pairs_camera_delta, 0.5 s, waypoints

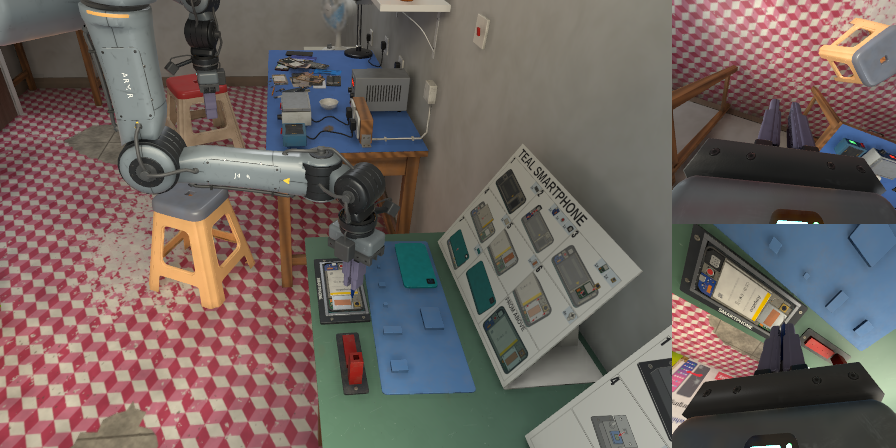R 34 108 944, -3 82 57, 79 37 -49, 7. L -340 -305 1328, -3 82 57, -31 -55 77, 15. Base. Camera 721, 3 -82 -58

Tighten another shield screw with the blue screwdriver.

R: position x=-1 y=+0 z=+0 rotation rx=+2.0 ry=-47.9 rz=-34.0 grip=-7 | L: position x=+0 y=+0 z=+0 | base forward=+0 left=+0 turn_left=+0.0
